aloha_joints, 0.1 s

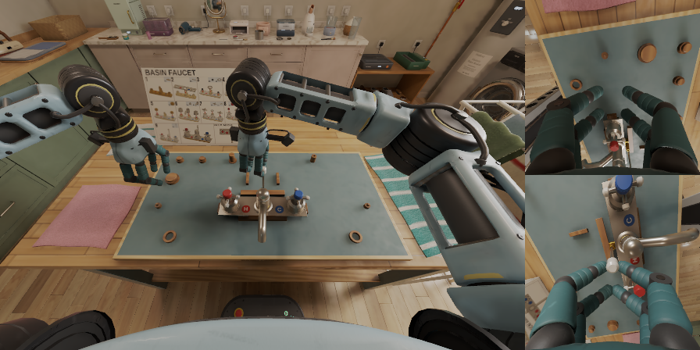R joints 94 12 -82 88 -87 99 90, 444 18 174, 0 -2 -100, -97 23 0, 10, tips 18 -13 130, 19 13 131, -19 6 128, -19 -6 128. L joints 106 70 -96 116 -81 95 38, 421 282 174, 1 -1 -100, 99 -15 1, 24, tips 19 20 131, 19 -20 131, -19 -20 131, -19 20 131. Torso joints 700. Base. Head 0 51. Camera 130 1 534, 63 0 -78, 0 -100 0
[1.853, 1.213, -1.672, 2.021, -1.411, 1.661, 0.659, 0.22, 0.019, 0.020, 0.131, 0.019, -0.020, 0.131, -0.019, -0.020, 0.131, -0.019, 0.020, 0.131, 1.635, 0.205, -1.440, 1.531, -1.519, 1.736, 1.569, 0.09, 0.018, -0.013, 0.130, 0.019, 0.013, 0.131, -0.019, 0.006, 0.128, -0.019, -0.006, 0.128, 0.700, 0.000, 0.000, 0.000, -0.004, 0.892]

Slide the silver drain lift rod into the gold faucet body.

[1.853, 1.213, -1.672, 2.021, -1.411, 1.661, 0.659, 0.21, 0.019, 0.020, 0.131, 0.019, -0.019, 0.131, -0.019, -0.019, 0.131, -0.019, 0.020, 0.131, 1.630, 0.206, -1.436, 1.522, -1.514, 1.734, 1.560, 0.00, 0.018, -0.004, 0.126, 0.019, -0.001, 0.124, -0.019, -0.001, 0.124, -0.019, 0.001, 0.124, 0.700, 0.000, 0.000, 0.000, -0.005, 0.892]
